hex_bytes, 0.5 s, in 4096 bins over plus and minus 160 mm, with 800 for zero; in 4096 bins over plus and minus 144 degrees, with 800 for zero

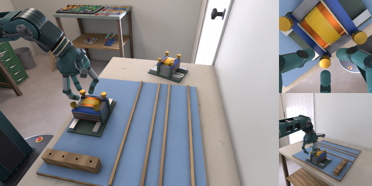R -214 357 445, 0 100 0, -99 0 -13, 40, tips 0 -28 152, 25 14 152, -24 14 152. Base. Camera 455, -2 64 77, 100 3 0

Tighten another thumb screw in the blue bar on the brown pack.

8047E472C808801800E0880089F7CD73C7947B98C37947B9800800800
